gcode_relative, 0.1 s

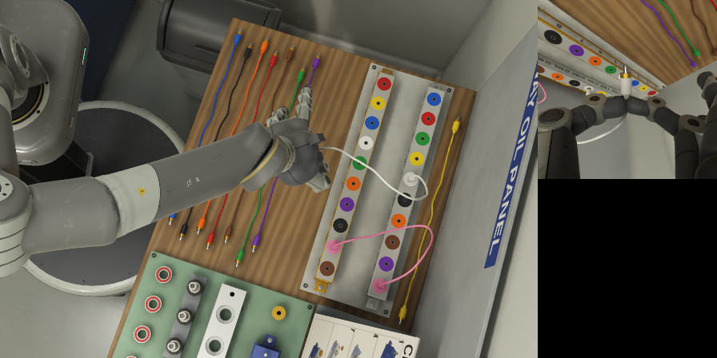R 597 -17 180, 37 31 -87, -49 87 10, 0, tips 0 -12 157, 30 94 176, 0 7 161, -30 108 171. Base. Camera 543 -364 1408, -2 23 -97, 99 10 0

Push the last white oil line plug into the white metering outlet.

G91 G1 X10.3 Y10.6 Z1.8 A1.0 B-2.7 C0.1 S0.0
